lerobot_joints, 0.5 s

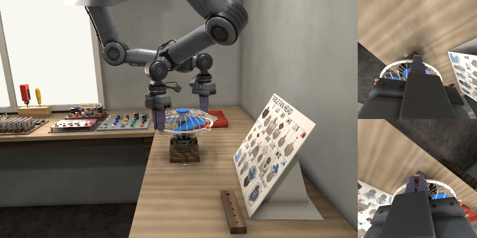R joints 43 22 -108 108 -67 -52 -23, 163 -68 164, 0 0 -100, -26 97 0, 12. L joints 8 -6 -34 78 7 -88 42, 412 -3 174, 0 0 -100, 26 -97 0, 0. Torso joints 654. Base. Camera -293 -1018 473, 48 84 -26, 86 -50 -4
{"right_j1.pos": 42.9, "right_j2.pos": 22.0, "right_j3.pos": -107.7, "right_j4.pos": 108.0, "right_j5.pos": -67.2, "right_j6.pos": -52.3, "right_j7.pos": -23.0, "right_grip.pos": 13, "left_j1.pos": 7.9, "left_j2.pos": -5.8, "left_j3.pos": -34.5, "left_j4.pos": 77.9, "left_j5.pos": 7.3, "left_j6.pos": -87.7, "left_j7.pos": 42.4, "left_grip.pos": 0, "t1.pos": 654.4, "forward.pos": 0.0, "left.pos": 0.0, "turn_left.pos": 0.0}

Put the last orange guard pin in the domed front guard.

{"right_j1.pos": 42.4, "right_j2.pos": 22.0, "right_j3.pos": -108.3, "right_j4.pos": 106.6, "right_j5.pos": -64.7, "right_j6.pos": -52.3, "right_j7.pos": -25.4, "right_grip.pos": 0, "left_j1.pos": 7.9, "left_j2.pos": -5.9, "left_j3.pos": -34.4, "left_j4.pos": 76.4, "left_j5.pos": 7.3, "left_j6.pos": -86.2, "left_j7.pos": 42.4, "left_grip.pos": 0, "t1.pos": 653.1, "forward.pos": 0.0, "left.pos": 0.0, "turn_left.pos": 0.0}
